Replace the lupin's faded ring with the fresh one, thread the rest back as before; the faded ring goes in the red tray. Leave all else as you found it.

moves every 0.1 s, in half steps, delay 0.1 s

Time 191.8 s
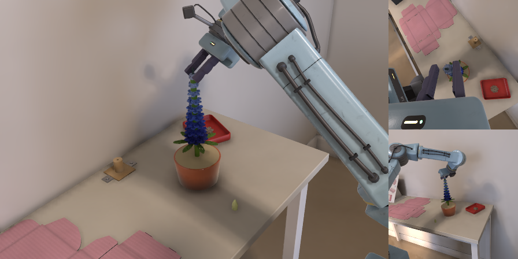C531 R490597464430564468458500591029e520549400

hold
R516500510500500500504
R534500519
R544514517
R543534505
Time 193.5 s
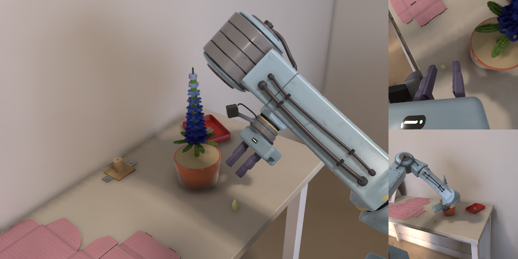C531 R512648443430564468458500591033e513562407

R510536481
R505522489
R503510494
hold
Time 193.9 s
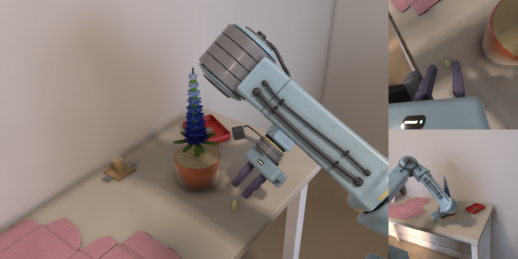C531 R514656438430564468458500591033e511567409

hold
R493512493
R488524486
R486532483
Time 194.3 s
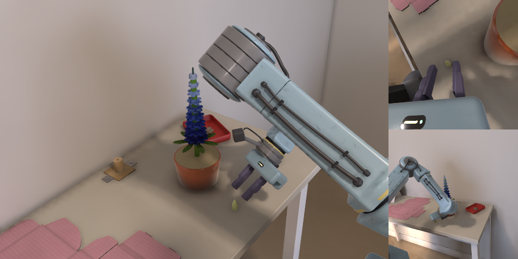C531 R514657438430564468458500591033e511568409

R487534485e477532498
R493528490
R500518494
R501510499
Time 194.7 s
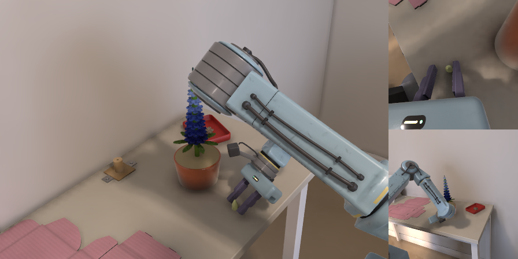C531 R511665434431564468458500591033e507573409

hold
hold
R500500500500500500475
hold
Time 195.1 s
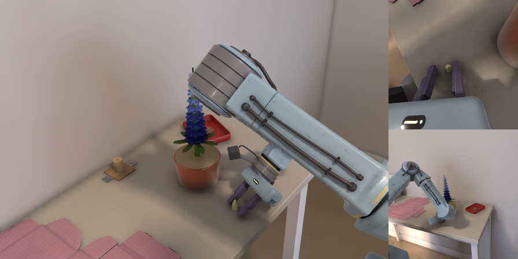C531 R512666434431564468458500591033e506574409

hold
hold
hold
hold
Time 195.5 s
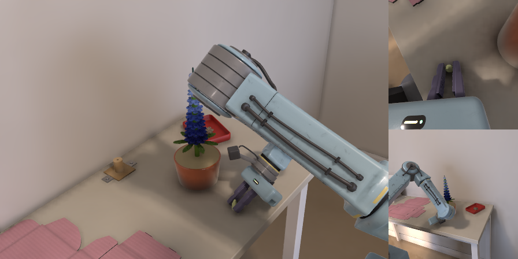C531 R512666434431564468458500591015e506574409

hold
hold
R500476500
R500448503
R499424513
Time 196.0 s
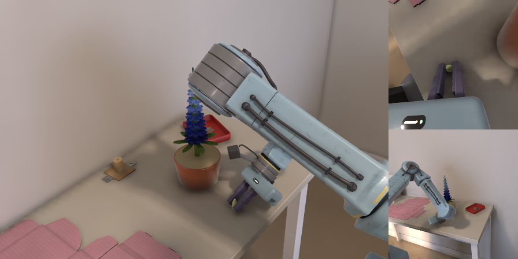C531 R512664434431564468458500591014e507573409

R495408526e523436470
R491400538e525440471
R490404545e529448478
R487404548e531454482
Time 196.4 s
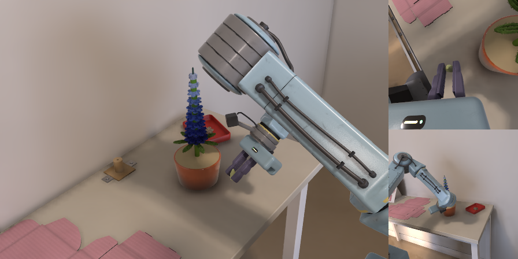C531 R510645439431565468458500591014e512559403

R487404546e528458485
R484404546
R483406544
R480406544
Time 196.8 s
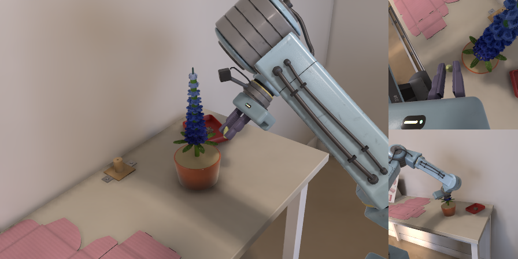C531 R507623450431564468458500591014e518550399

R478406543
R477406544e520488502
R474412542e514494508
R475424537e514496511
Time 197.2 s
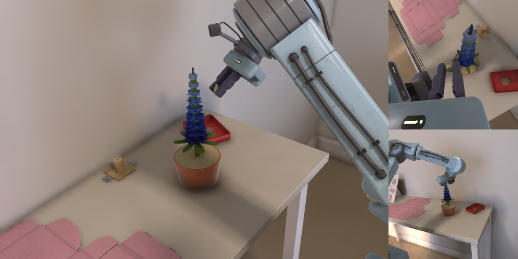C531 R503603460431565468458500591014e524545399

R481438529
R486460520
R492476511
hold
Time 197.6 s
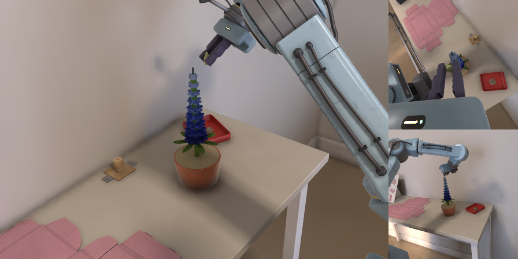C531 R498589466431564468458500591014e527544402

R499498501
hold
hold
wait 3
R487500493
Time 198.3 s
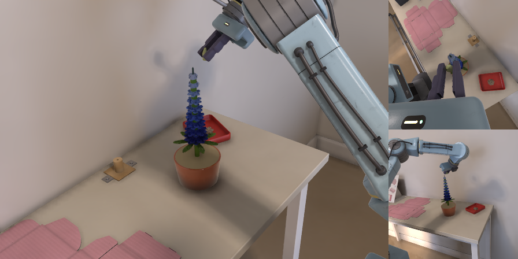C531 R498588467430564468458500591014e527544402

R474500486
R469502484
R471502486
R479504491
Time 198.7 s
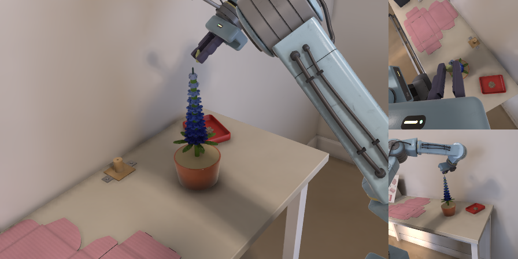C531 R493588465430564468458500591014e524545400

R487506493
R494508497
R499512499
R500514500
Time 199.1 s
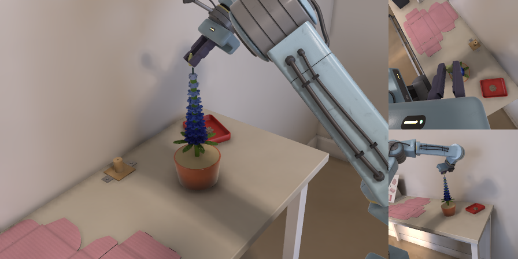C531 R490589463430564468458500591014e522546398

R500516500
R500516500
R500518500
hold
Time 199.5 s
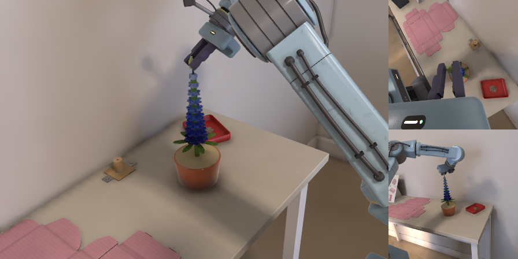C531 R490590463430563468458499591014e522546398

R499520501
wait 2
R500504500
R500492500
R501486501
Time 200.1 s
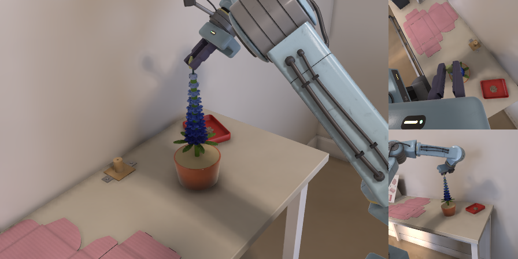C531 R490590463430563468458500591014e522546399

R503488503
R502498504
R499502501
R500506500
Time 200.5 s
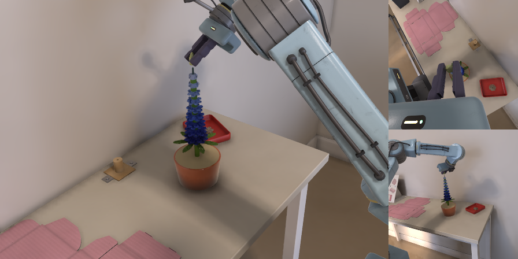C531 R490589464430564468458500591014e523545399

R500510500e490508499
R500514500
R500516500
R501514501
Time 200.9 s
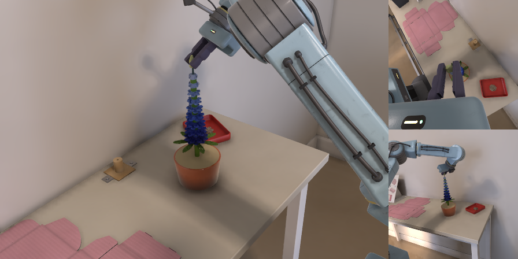C531 R490591463430564468458500591014e521547399

R499512501
hold
hold
hold
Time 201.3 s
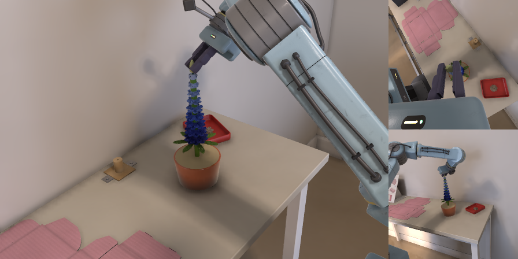C531 R490593464430564468458500591014e521547399

R499504499
R496510499
R496514499
R494518497
hold
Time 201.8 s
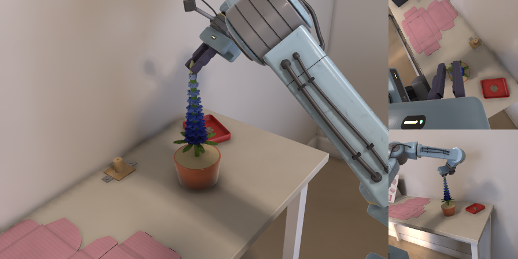C531 R491593463430564468458500591014e521547399

hold
R496510499
R499504501
R499500501
R499496499
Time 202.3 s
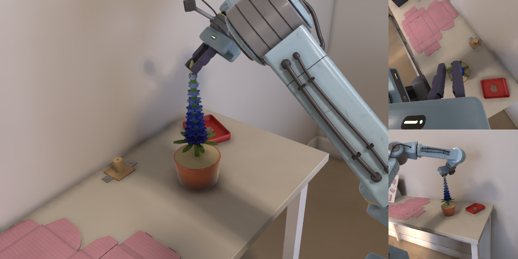C531 R491593464430564468458500591014e521547399

R499496499
hold
hold
R501496501500500500512
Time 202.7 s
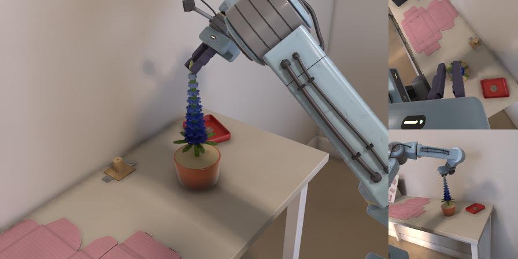C531 R490593463430564468458500591014e521547399

hold
hold
hold
hold
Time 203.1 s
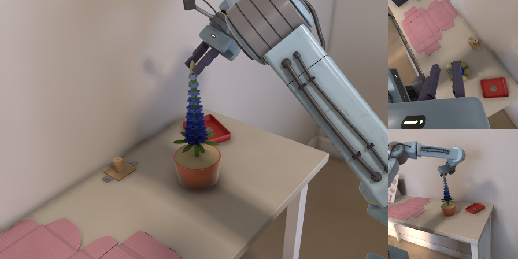C531 R490593464430564468458500591026e521547399

hold
R516492510500500500540
R534480522500500500540
R554456533500500500540
R562440534501500499538
